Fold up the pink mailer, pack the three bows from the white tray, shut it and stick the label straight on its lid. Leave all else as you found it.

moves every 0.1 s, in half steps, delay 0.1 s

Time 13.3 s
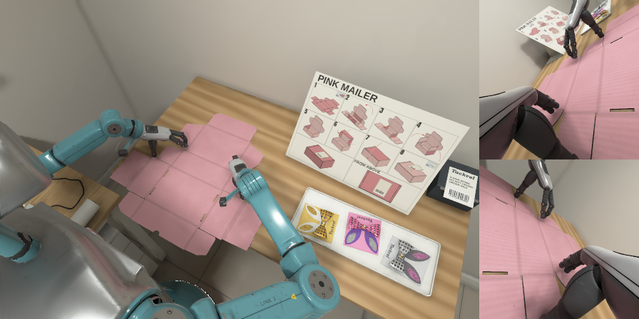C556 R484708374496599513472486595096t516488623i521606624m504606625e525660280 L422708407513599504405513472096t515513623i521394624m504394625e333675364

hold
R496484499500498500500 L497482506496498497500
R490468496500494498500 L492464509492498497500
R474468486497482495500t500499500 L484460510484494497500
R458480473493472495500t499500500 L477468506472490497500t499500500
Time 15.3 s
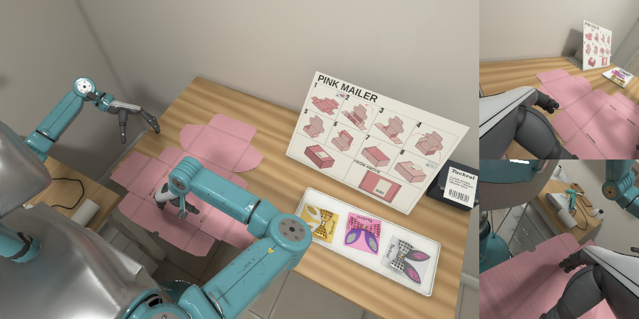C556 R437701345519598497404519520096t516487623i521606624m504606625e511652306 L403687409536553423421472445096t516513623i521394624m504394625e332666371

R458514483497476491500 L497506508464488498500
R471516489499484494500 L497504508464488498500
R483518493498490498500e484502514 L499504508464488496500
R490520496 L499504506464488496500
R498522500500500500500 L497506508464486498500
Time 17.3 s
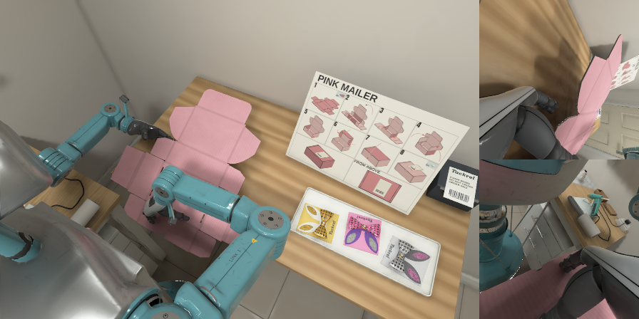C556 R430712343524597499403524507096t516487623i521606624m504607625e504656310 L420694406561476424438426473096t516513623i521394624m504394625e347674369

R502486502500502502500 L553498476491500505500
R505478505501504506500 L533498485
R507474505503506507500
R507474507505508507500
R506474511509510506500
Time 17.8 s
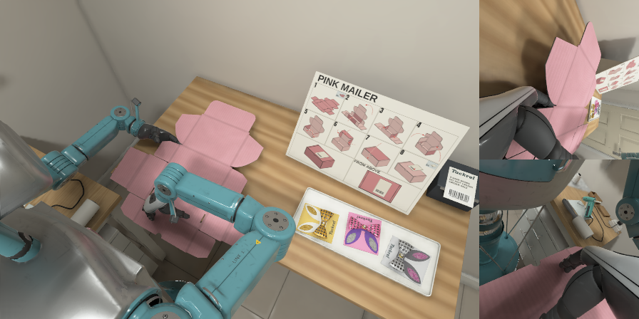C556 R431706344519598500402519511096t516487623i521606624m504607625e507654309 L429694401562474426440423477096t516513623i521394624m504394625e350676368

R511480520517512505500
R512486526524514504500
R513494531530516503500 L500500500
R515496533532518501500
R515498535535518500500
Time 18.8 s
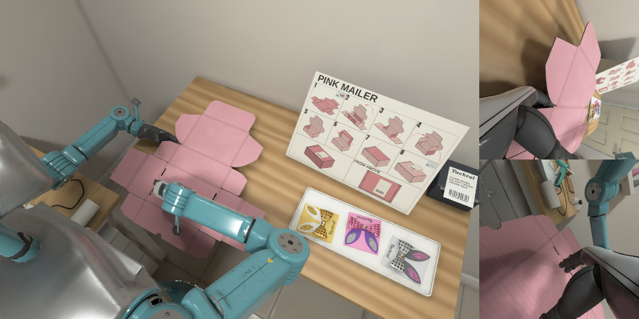C556 R438702362523586545411500545096t516487623i521606624m504607625e513662297 L429694401562474426440423477096t516513623i521394624m504394625e350676368

R509522520532508493500
R504532511528504490500
R503534505520502491500
R500530502511500496500
R502530500505500497500
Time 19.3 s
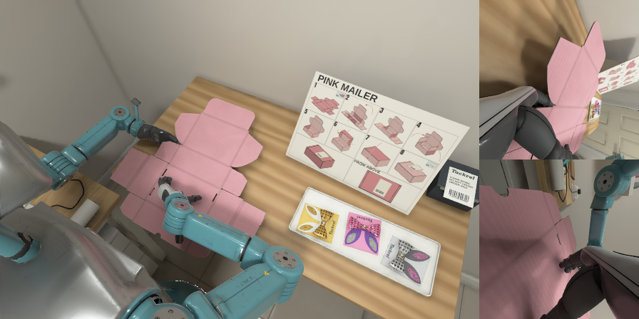C556 R439708365530574560412496548096t514486622i521606624m504607625e510670292 L429694401562474426441423477096t516513623i521393624m504394625e350676368

R504530501t502502501 Li501502501
R504526501t504503501 Li501504501
Rt505503501 Li502504502
Rt507504502 Li502505502
Rt508504502i504501500
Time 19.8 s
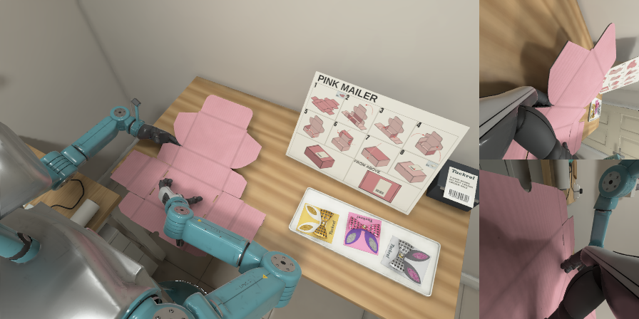C556 R439710365531572562412496548096t511486622i518606624m504607625e509673290 L429694401562474426441423477096t516513623i520391623m504393625e350676368

Rt509504502i505500500 Li502506502
Rt509505502 Li502506502
Rt510505502i506500500
Rt510505502
Rt510506502i507499501 Li502506502
Rt511506502
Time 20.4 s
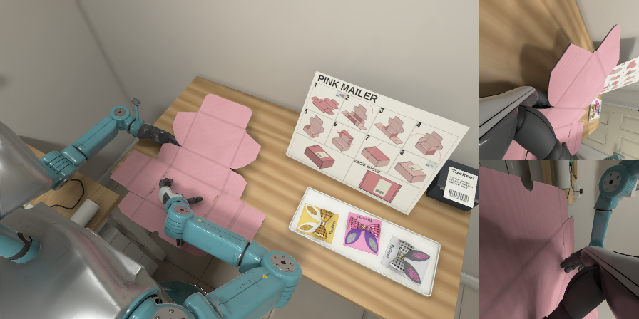C556 R439710366531572562412496548096t512486622i519607623m504607625e509672290 L429694401562474426441423477096t516513623i521393624m504393625e350676368

hold
Rt511506502 Li502506502
Rt511507502i506498500
hold
Rt511507502 Li502506502
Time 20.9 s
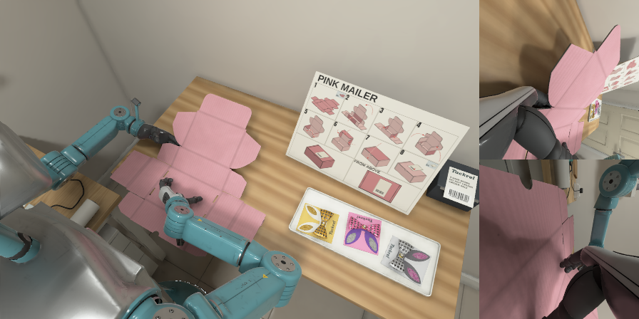C556 R440710366531572562412496548096t514486622i521607624m504607625e509672290 L429694401562474426441423477096t516513623i521394624m504393625e350676368

Rt512508502i506497501 L499486494511504498500
Ri506496502 L494470485525508494500
Rt512509503 L490464476534510491500i501507501
Ri506495501 L485468467536510490500i501507502
Rt512510503i505494502 L480480462534508487500i501507502
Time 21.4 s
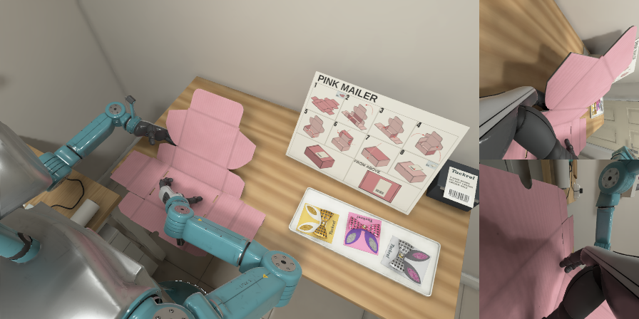C556 R440710366531572563412496548096t515486622i521607624m504607625e509672290 L426688396556489418436432465096t516513623i522396624m504393625e343676366

R502518498496500501500i505493502 L476488458535506485500i500508502
Rt512509502i505491503 L477494454533504485500i500509502m500502500
Ri504489503 L477500454533504485500i499509502
Ri504488503 L477506456532504487500
R503520496t511509502i503486504 L479512456532504487500i499507501
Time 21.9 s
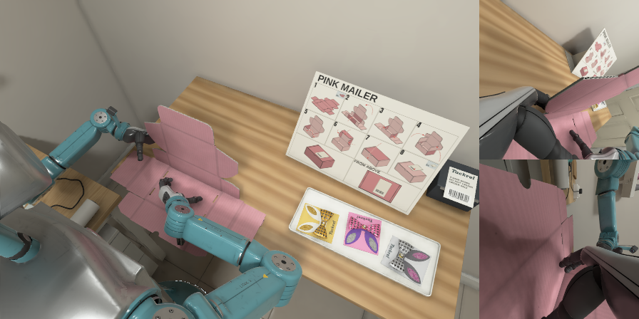C556 R439709366530572563412495548096t515485622i522606624m504607625e509672290 L420688385553509416427455449096t516513623i522402626m504394625e331680356

R503520496t511508502i503485504 L478518458532502489500m500501501
Ri503484504 L480522462530502489500i499505501
Rt511506501 L481526465530502489500
Ri503486503 L483528465530502491500
L488522476519502493500
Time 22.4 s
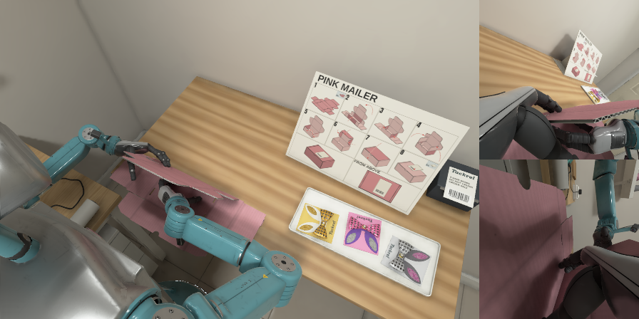C556 R439709366530572563412495547096t515486622i522603625m504607625e509672290 L415693376554526420423478440096t516513623i521406627m505393626e324682347

Rt512505501 L496512489507502497500i499501500m498502500
Rt510505501 Li499501500
Rt509505501 Li499500500
Rt508505501 L506496511t500499500
Rt507505501 L516490529
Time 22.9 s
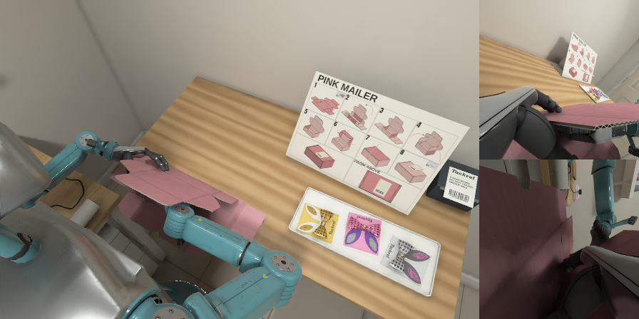C556 R439709366530572563412495547096t515487622i521602625m504607625e509672290 L414695373555530422422484439096t515513623i521406627m505393625e322683343

L519490544i499499500m498502501
Rt506505500 L516496549498500500500
Rt506504500 L508506550498498498500t500501500i499499500m500499500
L501516547499494496500m501499499
Rt508504501 L489522543499494494500
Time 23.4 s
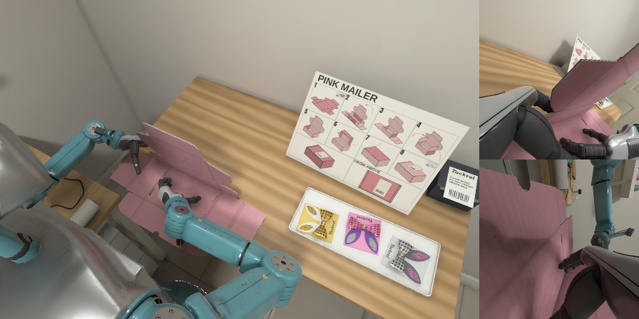C556 R439709366530572563412495548096t513488622i521602625m504607625e509672290 L418694386556528422423484439096t515513623i520403627m503394626e329683351

Rt507504501 L477526541501496494500i500500499
R506514499t506504501e503494505 L469526540501502496500i501499499
R506504499 L461526538503508496500i501499500
R506494499492500501500 L457528538503510496500i501499500
R504486499485500506500i502491502 L456526535503510496500i501499500
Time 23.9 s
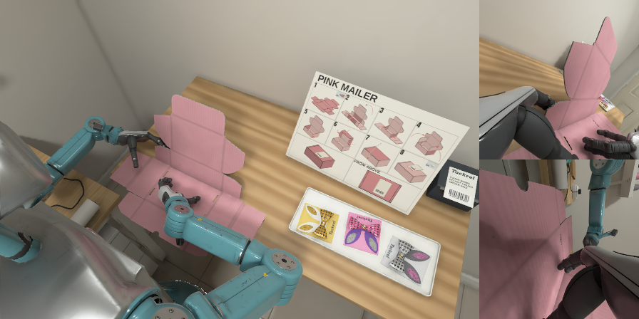C556 R439709366529573562412495548096t516491622i522598626m504607625e510672291 L410701395556526421421488440096t515512623i521401626m504394625e332682354

R502486498476500510500t500499501 L468518523502508498500i500497499
R500490500469498513500t497497501i499503500 Li500494499
R498496500465498517500t497496500i498512497 L498502502i500494499
R498498500465500519500i498514497 Li500496499
R498500500465500517500t499499500
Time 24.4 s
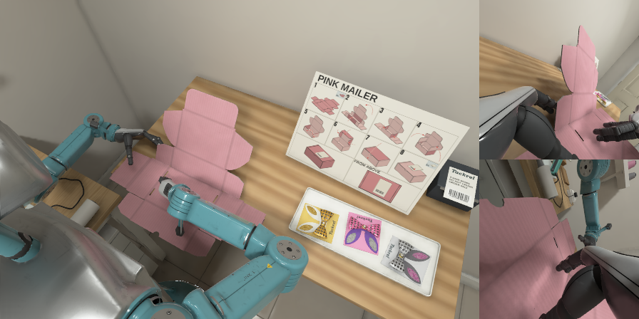C556 R439707364518590539413497548096t516488623i522600626m504607625e513663297 L405703399552526419418490444096t515513623i521395624m504394625e335680359

R498500500465498517500i499505498
R498500500465498519500
R498500500467498517500i499501500
R498502500471500516500
R498506500475500514500
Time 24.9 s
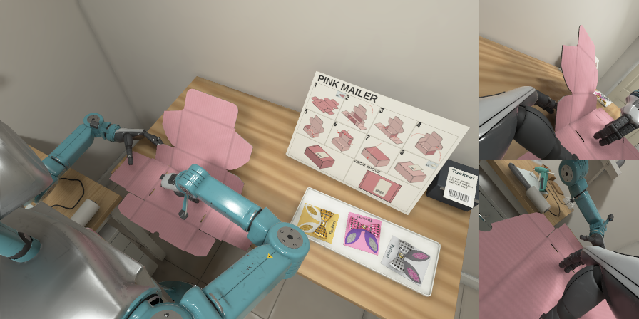C556 R438708363504599510412498548096t516488623i521606624m504607625e513657302 L405703399552526419418490444096t515512623i521396625m504394625e335680359

R500512500482500509500
R500516500489500504500
R500520500
R500524498
R500524498
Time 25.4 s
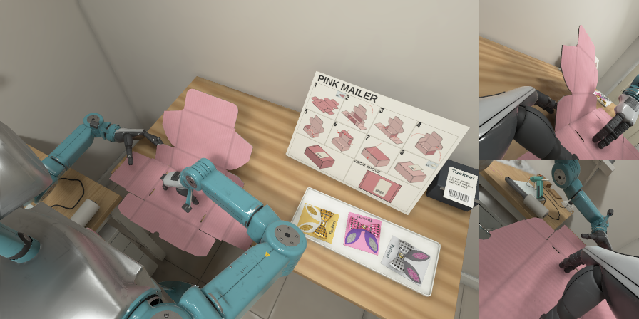C556 R437710363498600503412497548096t515486623i521606624m504605625e511658302 L405703399552526419418490444096t515512623i521396625m504394625e335680359

R503524496
hold
Rt500503501m500502501
hold
Rt500504501m500503501
hold
Rt500505501 L501502504
Rt500505502
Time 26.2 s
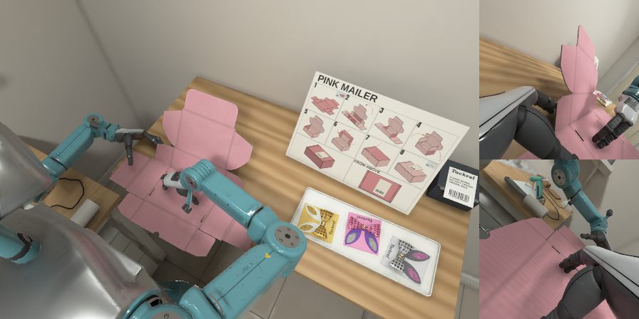C556 R437710363498600503413496548096t515486622i521606624m504605625e512658302 L405704399552526419418490444096t515512623i521396625m504394625e335680359

Rm500503502 L500502502
Rt500506502
L500502502
Rm500504501 L498502498
L489496478
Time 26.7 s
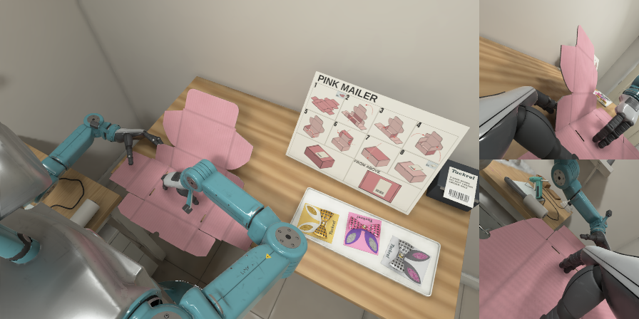C556 R437709363497600503413496548096t515487623i521606624m504606626e512658302 L405704399552526419418490444096t515512623i521396625m504394625e336680359

Rm499504500 L479490456500498500500
Rt499505501 L487486443500494500500
Rt499506501 L502484438498490500500
L520486438498488500500i501499500
Rm499504499 L533490445498484500500
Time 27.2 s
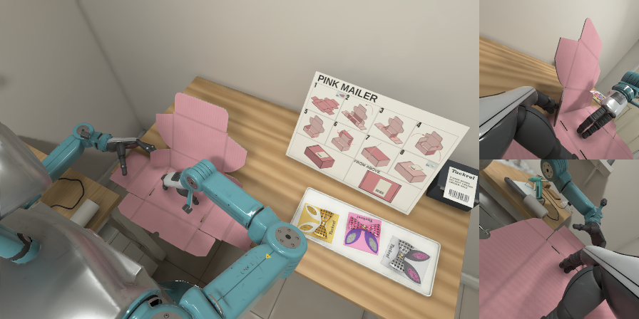C556 R437709363497600503413496548096t515487622i521606624m504606626e512658302 L403700386557526422421490439096t515512623i521395624m504394625e325683348

L546496453500478498500
Rt500507501 L553504458500472498500
L556510467498468500500e497516443
L554516476498470500500e504516452
Rt500505501 L548520490500474498500m500499500
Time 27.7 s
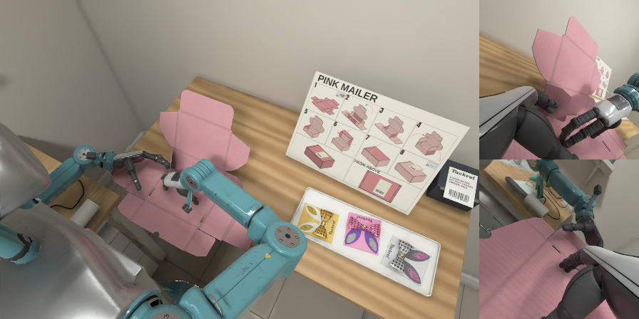C556 R438709363499600502412498548096t515488622i521606624m504608624e512658302 L418701375575526440440490421096t515512623i522393624m504395625e321688329

Rm500502501 L539520498500480498500
L522514502
Rt500505501 L508506501
hold
L493500505498502502500
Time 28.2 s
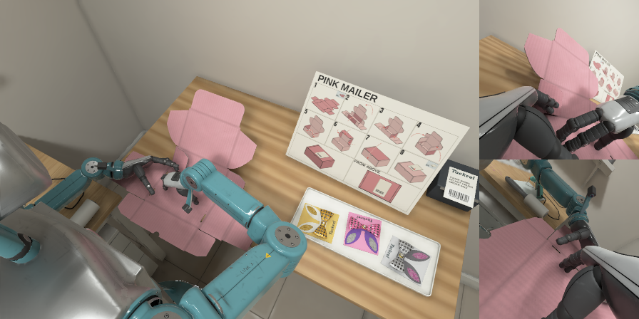C556 R438709363498600503412497548096t515487622i521606624m504607625e512658302 L424703374581526447447490416096t515512623i522394624m504394625e324690326

Rm499502501 L459490514493512503500m500498500
L423478522489522504500m500498501
L412472520483522503500
L421472513477514504500m500500501
L436476506472502508500m500501500
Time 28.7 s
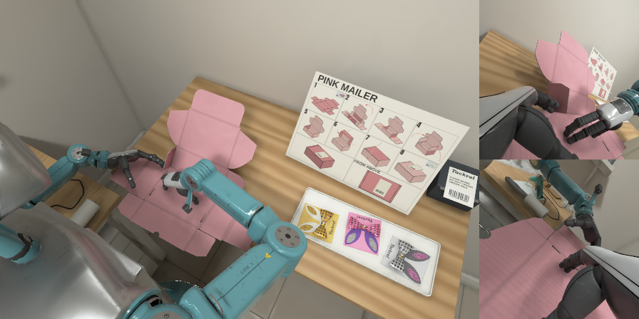C556 R438709363498600503412497548096t515487622i521606624m504607625e512658302 L406698377572521434437479425096t515512623i522394624m504392626e314683332

L449478500468492509500
L454478497466486509500m500501499
L456480495466484509500
Rm500502501 L459482493466484509500
L461482490464484508500
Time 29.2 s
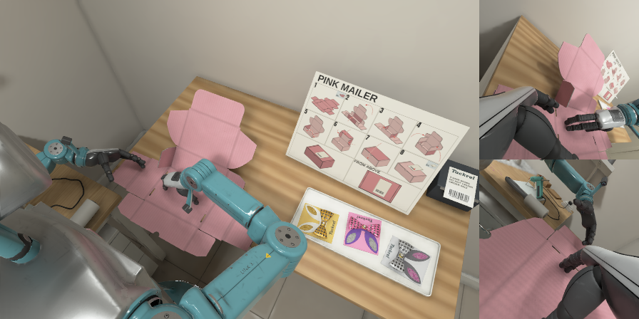C556 R438709363498600503412497548096t515487622i521606624m504607625e512658302 L394691376578508439449452429096t515512623i522394624m504394625e303674328

L464486484465484506500
L467490478465484504500
Rt499506501m499501501 L472496471465484504500
L477500464465484504500
L480504458465484502500
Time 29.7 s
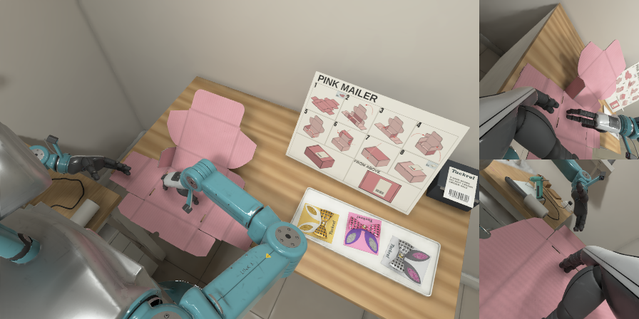C556 R438709363498600503413497548096t515487622i521606624m504607625e512658302 L387688370586496450461430440096t515512623i522394624m504394625e296667321

L480504458467482503500
L480504458467482503500
L481504456465484502500
L483504457465484502500
L485504457465484502500
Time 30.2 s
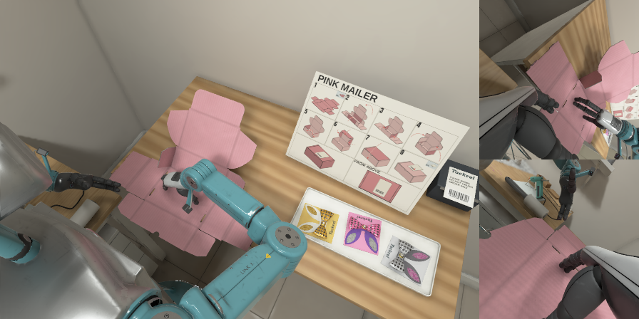C556 R438709363498600503412497548096t515487622i521606624m504607625e512658302 L382688359593485468472413459096t515512623i522394624m504394625e292660306

L491510454465484502500
L500516449465484500500e507482446
L517526446464484498500e517500444
L531536444464484498500e520508453
Re495502503 L543542446468486499500
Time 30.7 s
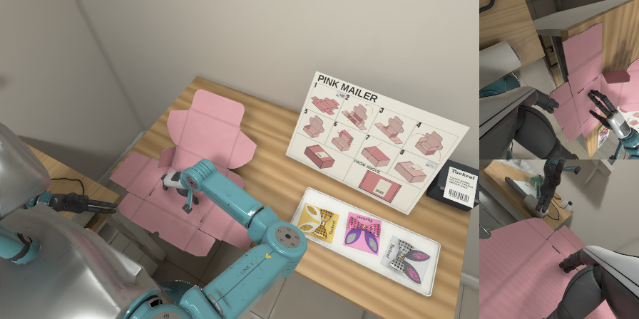C556 R438709363498600503412497548096t515487622i521606624m504607625e512658302 L384693345597478491477403488096t515512623i522394624m504394625e294655289

L550544453474488498500
Rm500501500 L553540472484490497500
L555534489492494501500
L554520505498496502500
Rm500500501 L549504512500500500500
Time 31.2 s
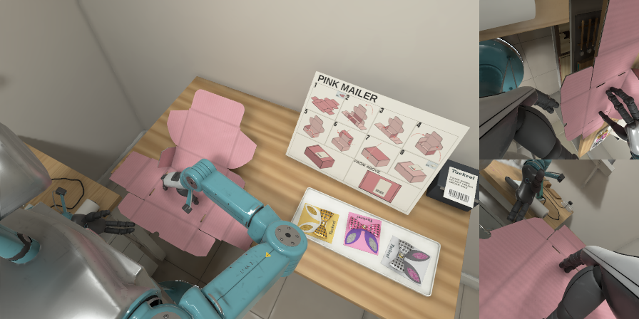C556 R438709363498600503413497548096t515487622i521606624m504607625e512657303 L398702338597476502476403499096t515512623i522394624m504394625e299663288

L533482511500506498500
L515466510499510494500
L505456517500516490500i499501500
L504450525500522488500
L508452536500524488500i500503501
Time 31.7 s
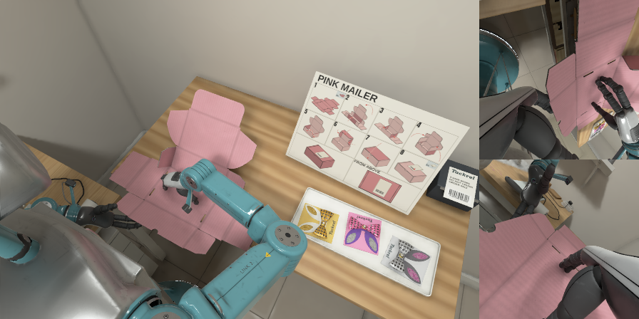C556 R437709363498600503413497548096t515487622i521606624m504607625e512657303 L403694341595470491470405503096t515512623i520390622m504393625e297666298

L513458543498524488500i501506502
L518464550500520490500i502507503
L524470554501514494500i503508503
Rt500506502 L529478555502508500500i503507503
L532488554503502507500i504506502
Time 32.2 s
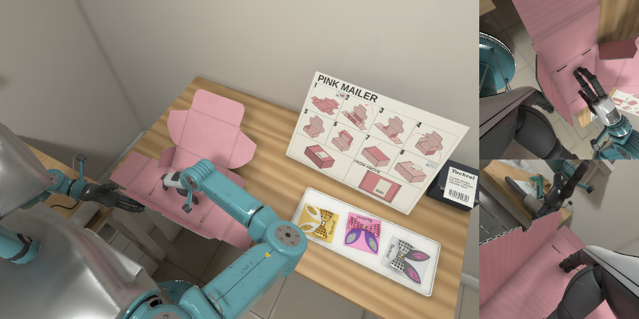C556 R437709363498600503413497548096t515487622i521606624m504607625e512657303 L407685352591466476467406509096t515512623i519394624m504393625e300672319

L532498550504500511500i504506502
Rt500506501 L531506548504498511500
L527512543504498511500i504500500
L521516534505498509500i504495499
L513512522i503492498
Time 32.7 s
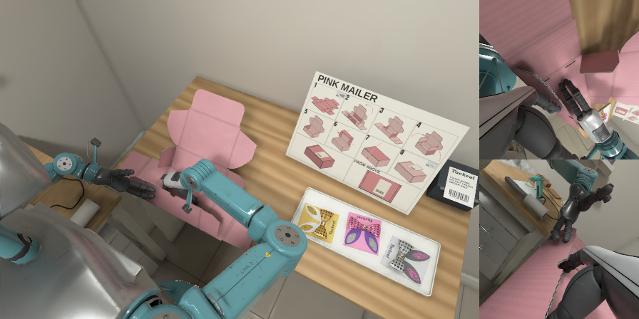C556 R438709363498600503413497548096t515487622i521606624m504607625e512657303 L415687362594476475477403507096t515512623i521403627m504393625e304674333

Rt500506501 Li503491497
Ri501500500 Li503490497
Rm499499502 Li503489496
Li503487495
Li503487495
Ri502501500 Li503485494
Li503484494
Ri502501500 L500504502i504483493
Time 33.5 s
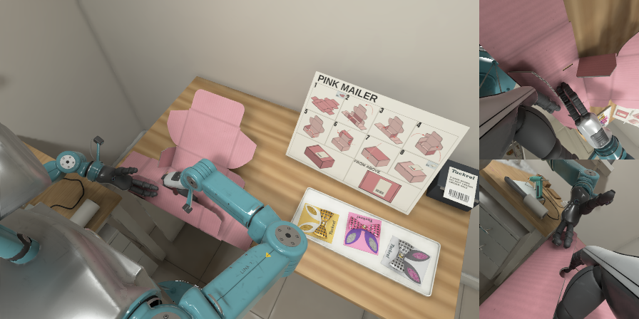C556 R438709363498600503413497549096t516488622i521606624m505607626e512657302 L415687363594476475477403506096t515512623i521400626m504393625e305674334

L490498488500500498500i504482493
R498526498496498497500 L476492472499500496500i504483493
Rt499506502m498499501 L465492464499502496500i503487494
Ri499500500 L461498465500504498500
Rm499499500 L456506475502506502500i500498499e474476463
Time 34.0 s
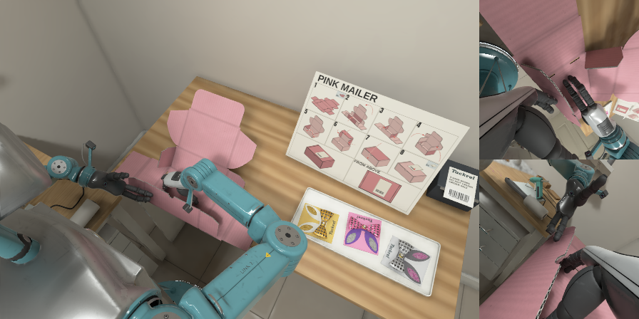C556 R437709363497600503412496548096t515487622i522606624m504606626e512657302 L410685357593474474475404507096t515512623i524385620m504393625e301671329

L450512486503508505500i500501500
Rt499506501 L450516498507508505500i499503501
R503524496m499501501 L452516508511508506500i498507503
L453516515513510504500i498507503
Rt499506501m500500501 L454516519513510504500i498506503
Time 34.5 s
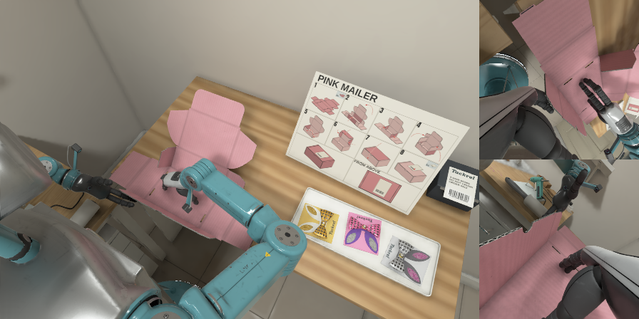C556 R437709363498600502412497548096t515487622i521606624m503606625e512657303 L397688355592480467480402502096t515513623i522389622m504393625e294664322

Rm500500501 L454516521513510504500i499504502
L458514520515510505500
Rt499506501 L474510512510506504500
Rm500500501 L489504506
hold
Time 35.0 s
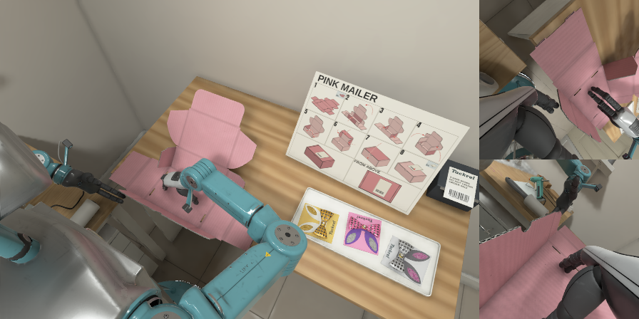C556 R437709363498600502412497548096t515487622i521606624m504607625e512657303 L387692358590487458483402493096t515512623i521394624m504393625e292661321

hold
Rm501500501 L502502502
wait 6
Rm500499502
hold
L501500504504502499500
L510500516517506497500
L518498527529510495500
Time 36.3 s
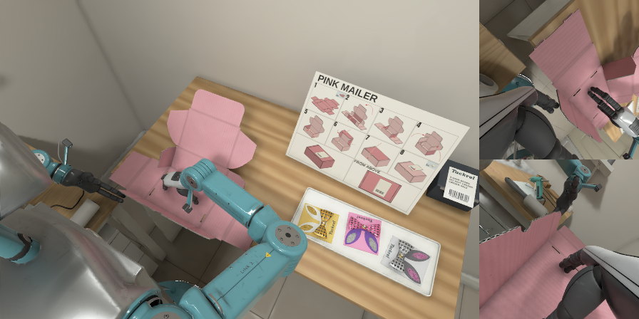C556 R437709363497600503412496548096t515487622i521606624m504606626e512657302 L388691359589488456481403488096t515512623i521394624m504393625e293662322

L525496530534514491500
L532496529534516489500
L537496522532516487500
Rm501500500 L540498515531518485500i501499500
L542502505529520484500
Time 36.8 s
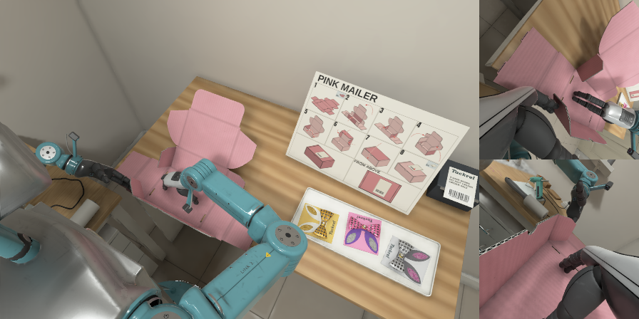C556 R437709363497600503412496548096t515487622i521606624m504606626e512657302 L395691364582495442470411465096t515512623i520394624m504393625e297666329

L541504499527522486500i502499500
L534506493525524486500
L526508490523528485500
L521510485523528485500
L519512485521528485500
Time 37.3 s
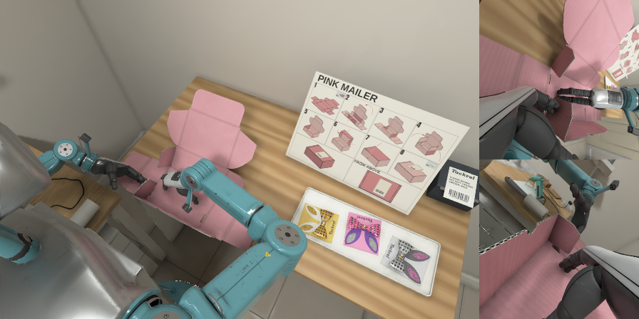C556 R437709363498600502413497548096t515487622i521606624m504607625e512657303 L403692362566500425449426455096t516512623i522394624m504394625e306674335

L515514482521528485500i499500500
Rm500499501 L511516482519526485500
L509516483514522486500
L505516483512518488500i500501500
L503516482512516490500
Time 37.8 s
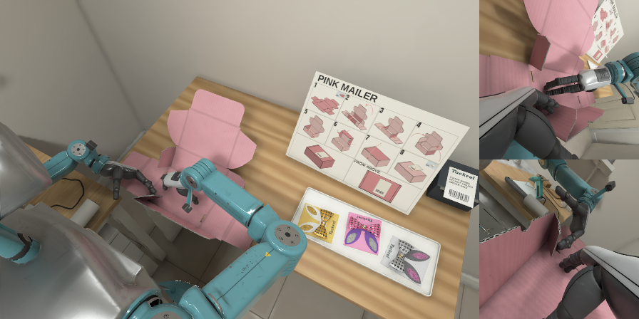C556 R437709363498600502412497548096t515487622i521606624m504606625e512657303 L406696356546507412429444458096t516512623i521394624m504394625e313680338

Rm500499502 L502514486509512491500
L501508494m499499501
hold
hold
R503516496 L498498502502498500500
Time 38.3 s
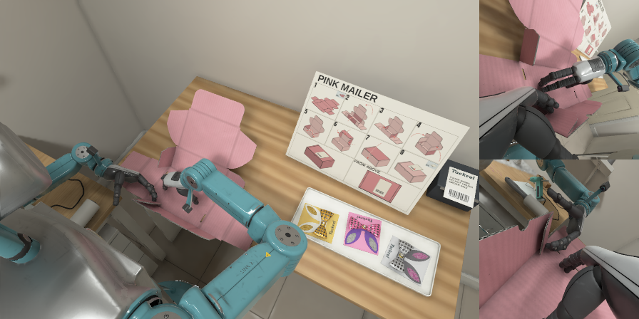C556 R437709363498600503412497548096t515487622i521606624m504606626e512657303 L406698354542509410424448460096t516513623i521395624m504393626e314681338

R509490491 L491488505514492498500
R516462488 L482476509527486496500m500501500
R522440487498504500500t500500501m500499500 L479466517535484498500
R527440482497508504500t501497501m500500499 L481460527535486498500t500496501i500506501m500505499
R531454481494514511500t501496500 L485456540536490500500t500495501m500506499
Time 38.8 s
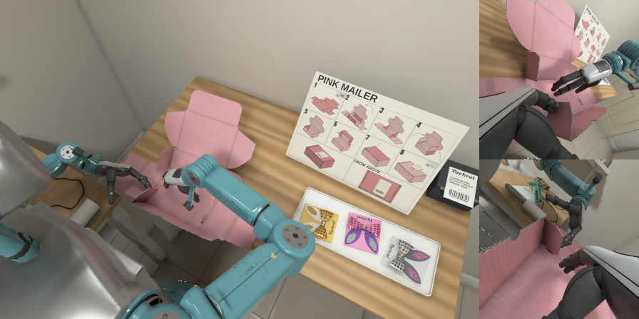C556 R442699360497600501414497551096t514491624i521606624m504606626e517653300 L402692358552529419429462441096t516512623i521396624m504394626e306676334

R534468477493520515500t501497499 L493456545536492502500t500495501
R537478472491526519500 L508464538536492506500m500503500
R541484470491528521500 L526478528535490510500
R543488471490530523500 L542490517532488513500e516504527
R541490470490530523500 L551496508532486515500e528514529
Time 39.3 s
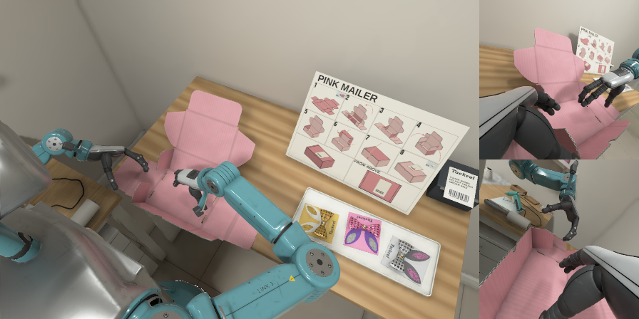C556 R452693353479598496429488570096t515488623i521606624m504606626e527652285 L406685367554556438437479425092t516507624i521401625m504400625e306672340

R541488470490530523500 L556498505532486515500
R542486468490530523500 L556498505532486515500
R542488468490530523500e524484429 L556500507532486515500
R540488468490530523500 L556504505534486518500
R541490470488530522500 L550512502531490519500
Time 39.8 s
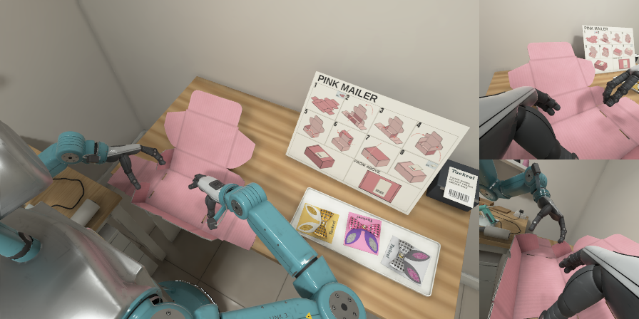C556 R462689344458591497455482588096t515488623i521606624m504606626e533650265 L421686370550579465449494414092t516507624i521401625m504400625e320680348

R541490470488530522500 L543520497529492523500
R541494474490528525500 L534532491528494527500
R540500480490526525500 L528542488526498527500
R540508488490524527500 L524558488520500524500
R541514495491522529500 L520568489514500516500
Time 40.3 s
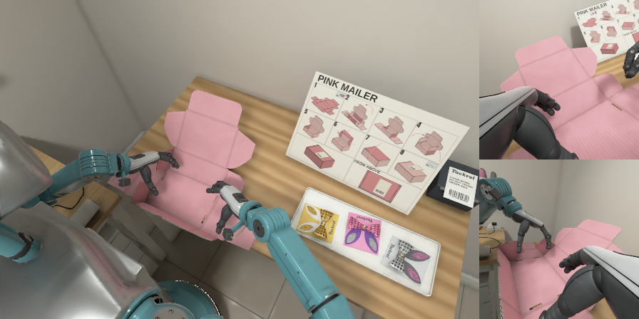C556 R472687338439579502483484597096t515488623i521606624m504606626e535646249 L429696368532594487452504412092t516507624i521401625m504400625e337687350

R541518499491522531500 L513570492507500509500
R540520500491520531500 L507560495
R540524502491520531500 L502542498
R540524502491520533500 L500526500
R538524502491520533500 L500520500
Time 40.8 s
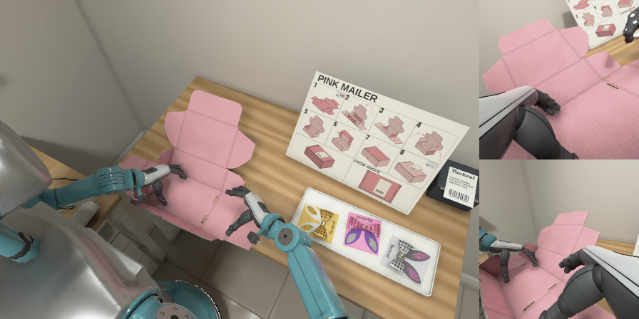C556 R481691339421561509503490599096t515488623i521606624m504606626e533648243 L431709367529595490452505412093t516508624i521401625m504400625e337689345

R537526508489518531500 L498526500t499498500
R534530518490516527500 L498526498t499497501
R530532527490514525500
R526536537490512523500 Lt498496501
R525538547491510521500 Lt498495501m499499501
